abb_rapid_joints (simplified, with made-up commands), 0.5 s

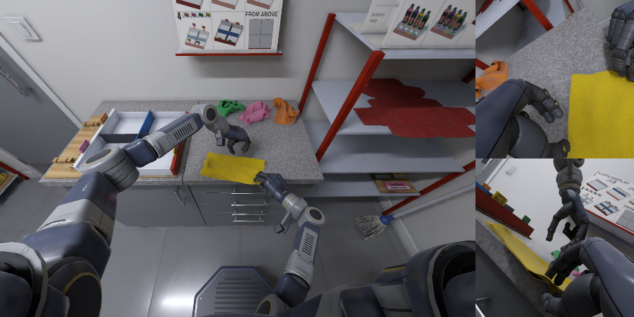R joints 82 -23 -49 88 74 -68 -106, 471 -87 6, 58 46 -67, 53 41 74, 17, tips 15 31 124, 24 63 125, 6 64 125, -10 40 66, -21 40 59. L joints 16 68 -78 54 90 -57 -44, 594 -3 67, 0 0 -100, -30 95 0, 30, tips 15 -25 125, 23 -69 126, 6 -70 126, -10 -40 66, -21 -39 60. Torso joints 652. Base. Head 0 52. Camera 109 0 636, 61 0 -79, 0 -100 0
T_ROB_R: MoveAbsJ [82.3,-22.6,-48.8,87.7,73.8,-67.9,-106.0], v10, fine, tool0;
T_ROB_R: g_MoveTo 17.3;
T_ROB_R: Set_thumb [15.2,30.8,123.9];
T_ROB_R: Set_index [23.8,62.7,125.2];
T_ROB_R: Set_middle [6.0,63.5,124.9];
T_ROB_R: Set_ring [-9.5,39.9,65.7];
T_ROB_R: Set_little [-20.8,39.5,59.1];
T_ROB_L: MoveAbsJ [15.6,68.2,-78.3,53.7,90.4,-56.9,-44.1], v10, fine, tool0;
T_ROB_L: g_MoveTo 29.7;
T_ROB_L: Set_thumb [14.7,-24.6,124.5];
T_ROB_L: Set_index [23.3,-68.7,125.5];
T_ROB_L: Set_middle [6.3,-69.7,125.6];
T_ROB_L: Set_ring [-9.9,-40.2,66.3];
T_ROB_L: Set_little [-20.9,-39.1,59.9];
Set_torso [652.2];
Set_base [0.0,0.0,0.0];
Set_head [0.0,52.0];

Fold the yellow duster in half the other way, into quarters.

T_ROB_R: MoveAbsJ [82.3,-22.6,-49.6,88.3,73.6,-67.2,-105.3], v20, fine, tool0;
T_ROB_R: g_MoveTo 7.1;
T_ROB_R: Set_thumb [15.3,35.5,124.1];
T_ROB_R: Set_index [23.6,56.4,124.9];
T_ROB_R: Set_middle [6.0,56.2,124.6];
T_ROB_R: Set_ring [-10.5,39.9,65.7];
T_ROB_R: Set_little [-20.8,39.5,60.1];
T_ROB_L: g_MoveTo 29.9;
T_ROB_L: Set_thumb [14.8,-24.3,124.6];
T_ROB_L: Set_index [23.3,-68.0,125.5];
T_ROB_L: Set_middle [6.3,-69.8,125.6];
T_ROB_L: Set_ring [-10.0,-40.1,66.6];
T_ROB_L: Set_little [-20.6,-39.1,60.1];
Set_base [-0.2,0.1,0.0];
